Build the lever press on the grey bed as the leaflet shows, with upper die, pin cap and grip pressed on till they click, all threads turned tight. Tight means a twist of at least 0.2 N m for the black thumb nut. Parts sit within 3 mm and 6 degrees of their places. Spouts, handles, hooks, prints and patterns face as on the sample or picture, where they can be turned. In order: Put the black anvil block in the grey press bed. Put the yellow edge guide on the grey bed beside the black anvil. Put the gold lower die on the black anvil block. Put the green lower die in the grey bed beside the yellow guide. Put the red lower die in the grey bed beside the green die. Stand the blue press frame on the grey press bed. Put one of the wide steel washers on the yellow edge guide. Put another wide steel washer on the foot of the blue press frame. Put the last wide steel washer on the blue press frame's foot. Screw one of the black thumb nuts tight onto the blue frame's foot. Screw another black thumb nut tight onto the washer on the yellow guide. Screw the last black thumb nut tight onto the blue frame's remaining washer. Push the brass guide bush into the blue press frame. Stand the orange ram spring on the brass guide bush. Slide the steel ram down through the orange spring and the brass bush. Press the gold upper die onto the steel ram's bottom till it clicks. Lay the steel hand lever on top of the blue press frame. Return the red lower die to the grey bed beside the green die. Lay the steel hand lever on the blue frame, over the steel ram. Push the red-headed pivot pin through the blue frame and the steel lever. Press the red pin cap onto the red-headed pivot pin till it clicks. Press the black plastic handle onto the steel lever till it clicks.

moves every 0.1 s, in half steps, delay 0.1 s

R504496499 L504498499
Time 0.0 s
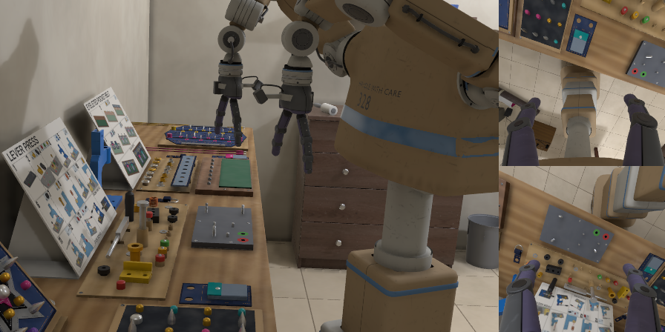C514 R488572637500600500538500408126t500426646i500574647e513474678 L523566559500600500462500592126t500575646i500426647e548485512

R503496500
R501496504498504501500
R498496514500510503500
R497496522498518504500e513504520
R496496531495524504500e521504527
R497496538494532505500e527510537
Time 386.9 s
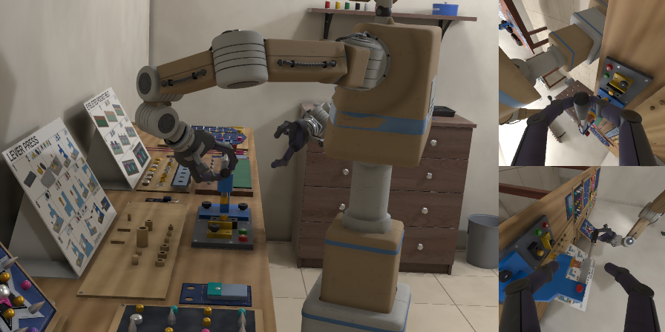C514 R520584657446521419502404474070t500456646i500544647e583561766 L489584592556557559430571498017t500517644i500483645e497516531

L503496508501500502500
L503496508500500500500
hold
hold
hold
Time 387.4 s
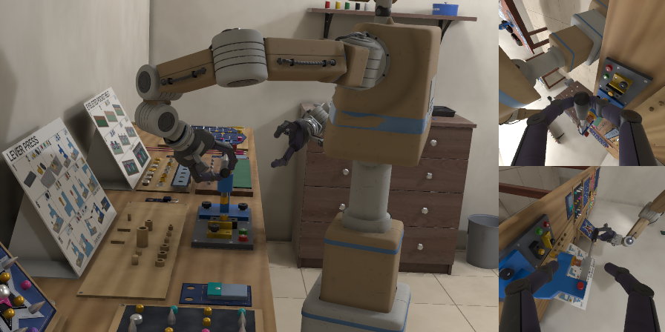C514 R520584658446521419502403474070t500456646i500544647e583561766 L489584592557558559430572497017t500517644i500483645e497516531

hold
L504496505t500467481i500547467
L503496498t500472485i500541474
Lt500477490i500535482
Lt500483493i500527488
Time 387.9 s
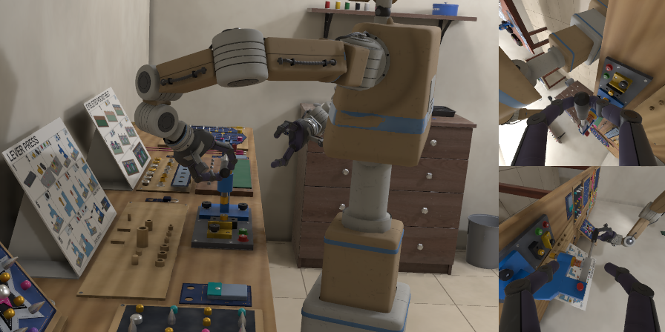C514 R520584658446521419502403474070t500456646i500544647e583561766 L489584591557558559430571498017t500517644i500484645e497516530

Lt500486495i500522491
Lt500488495i500519492
Lt500489496i500517493
L503496500t500490496i500516494
Lt500492497i500511496
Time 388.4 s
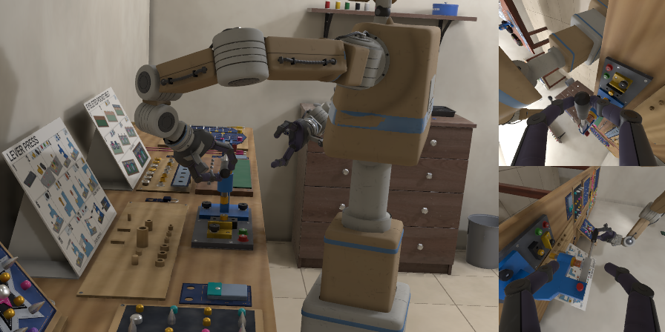C514 R520584658446521419502403474070t500456646i500544647e582561765 L489584591557557559430571498019t500519645i500483646e497516530

Lt500497499i500504499
Lt500501500i500499500
Lt500503500i500497500
Lt500505500i500495500
Lt500518500i500482500
Lt500522500i500477500
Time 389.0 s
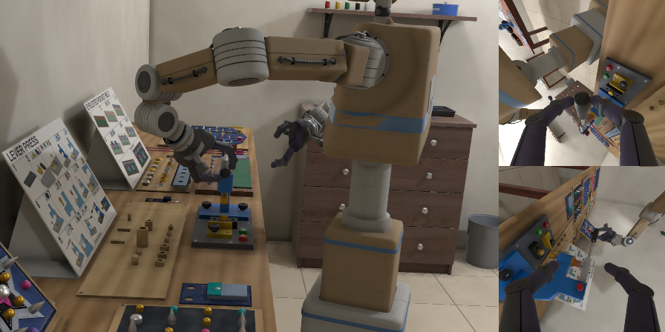C514 R520584658446521419502403474070t500456646i500544647e582561765 L489584591557557559430571497025t500522645i500480646e497515530

Lt500517500i500481500
Li500489500
hold
hold
hold
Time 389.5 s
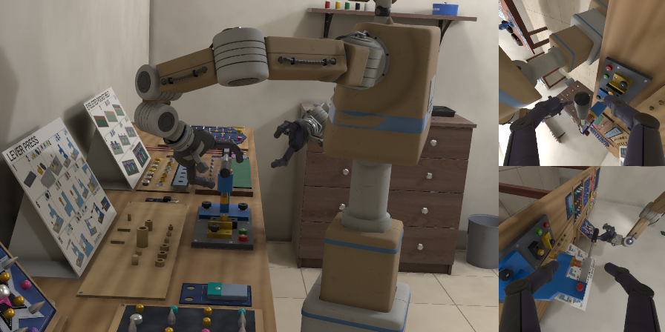C514 R520584658446521419502403474070t500456646i500544647e582561765 L489584591557557559430571497069t500543646i500457646e497515530

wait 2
L502496499
L493488491
L485478484500502503500
L481474479501508512500
L481474479506516523500
L478476482510528538500
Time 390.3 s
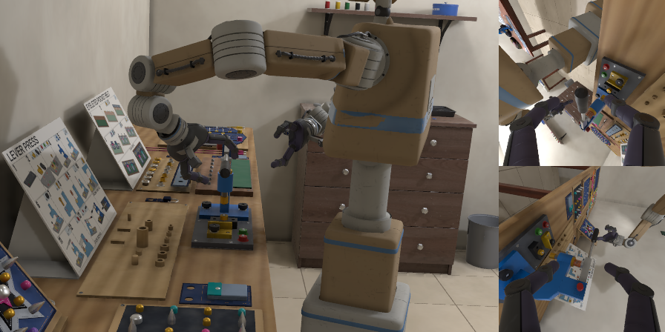C514 R520584658446521419502403474070t500456646i500544647e582561765 L484579587555561557424565503069t500543646i500457646e496511532

L476478486512536547500
L479480489510538545500
L480482490508532537500
L485486494505524526500
L491490495502514516500
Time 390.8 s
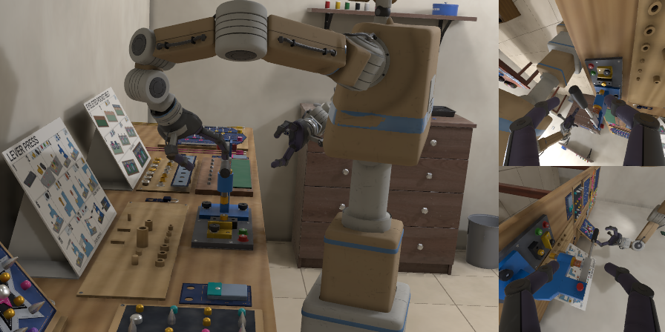C514 R520584658446521419502403474070t500456646i500544647e582561765 L478576583546574549412535530069t500543646i500457646e497503533

L498492497501508507500
hold
hold
L502498503
hold
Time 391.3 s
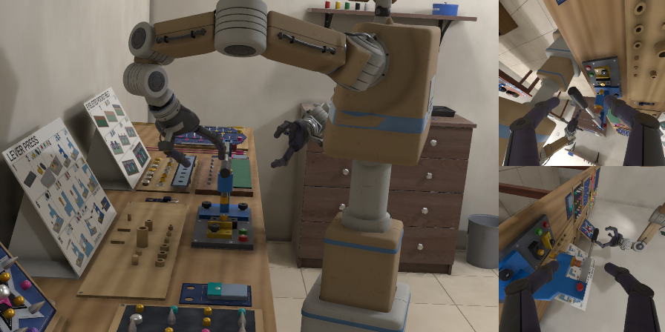C514 R520584658446521419502403474070t500456646i500544647e582561765 L477575583546575547412533534069t500543646i500457646e496502534

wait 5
L504498499
hold
hold
hold
hold
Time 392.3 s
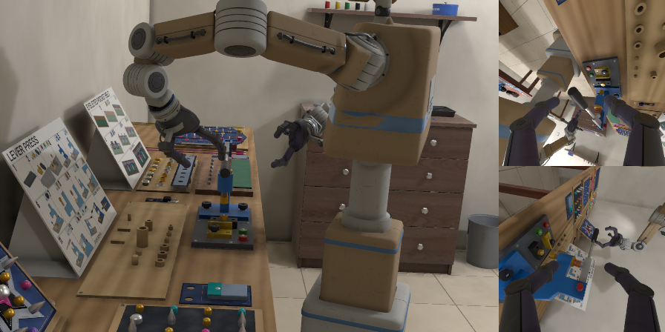C514 R520584658446521419502403474070t500456646i500544647e582561765 L477575583546575547412533534069t500543646i500457646e496503534

hold
hold
hold
hold
hold
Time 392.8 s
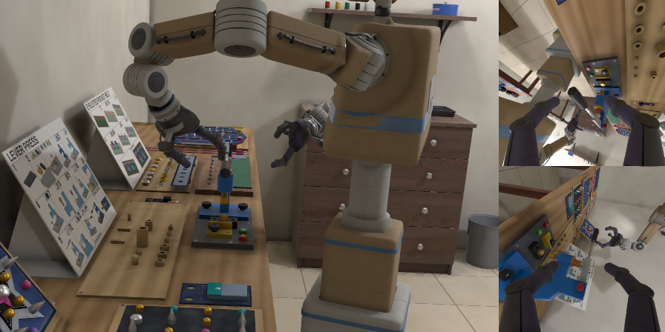C514 R520584658446521419502403474070t500456646i500544647e582561765 L477575583546575547412533534069t500543646i500457646e496503534

done
